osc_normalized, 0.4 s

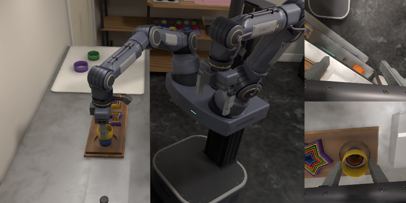R 621 66 82, 0 0 -100, 52 85 0, 55. L 372 328 291, 0 0 -100, 0 100 0, 110. Base. Camera 953 841 833, -46 -66 -60, -84 54 4

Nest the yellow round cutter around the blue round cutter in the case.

[-0.003, -0.006, -0.024, 0.000, 0.000, 0.000, 0.09, 0.000, 0.000, 0.000, 0.000, 0.000, 0.000, -1.00, 0.000, 0.000, 0.000]
